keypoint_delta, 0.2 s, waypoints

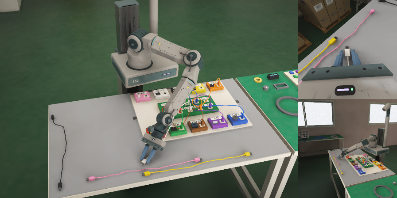R -21 1225 1073, -45 62 -65, -82 0 57, 25. Base. Camera 1241, 0 62 79, 100 0 0

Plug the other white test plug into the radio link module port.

R500500500480500514521500486 B500500500
